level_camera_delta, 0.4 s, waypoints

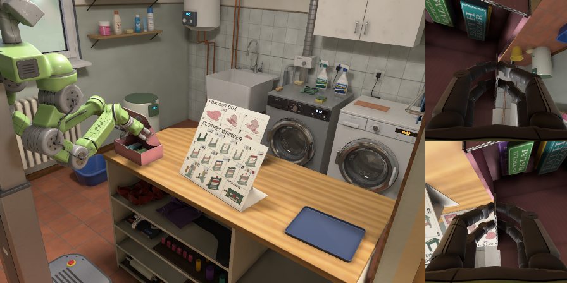R -310 742 1605, 51 70 51, -64 -10 76, 0, tips 18 -7 145, 18 5 144, -18 7 144, -18 -6 144. L -459 744 1725, 39 69 61, -88 10 46, 0, tips 18 8 144, 18 -5 143, -18 -6 143, -18 6 144. Base. Camera 1739, 2 43 90, 100 -4 0

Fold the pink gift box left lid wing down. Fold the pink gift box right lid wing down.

R493527484519489474500t500519489i500473483m500472482r500529482 L486526490530511486500t500485492i500524485m500524485r500474484 B500500500
